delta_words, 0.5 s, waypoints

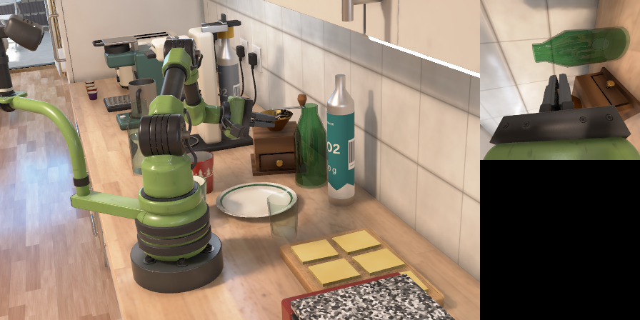R 38 488 1482, 96 23 15, -20 96 -19, 3. Camera 653, -2 37 93, 100 7 0

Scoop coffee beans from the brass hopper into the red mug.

R right 17 up 13 near 19 tipnear 6 ccw 7 tipleft 1 close 3
